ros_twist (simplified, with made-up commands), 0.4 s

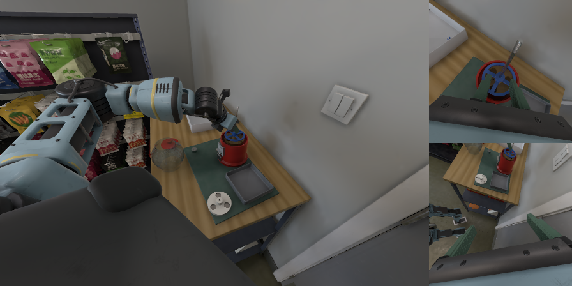R 310 -193 1215, 38 50 -78, 92 -11 38, 110. L 594 312 1030, 66 -8 -75, -12 -99 0, 39. Base. Head 39 40. Camera 157 54 1370, 60 48 -64, 63 -78 0

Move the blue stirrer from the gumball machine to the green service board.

right_twist: {linear: {x: 0.000, y: 0.000, z: 0.000}, angular: {x: 0.00, y: 0.00, z: 0.00}}
right_gripper: {position: 0.110}
left_twist: {linear: {x: 0.044, y: -0.007, z: -0.051}, angular: {x: 0.00, y: 0.00, z: 0.00}}
left_gripper: {position: 0.039}
cmd_vel: {linear: {x: 0.000, y: 0.000}, angular: {z: 0.000}}
head: {pan: 0.00, tilt: 0.00}
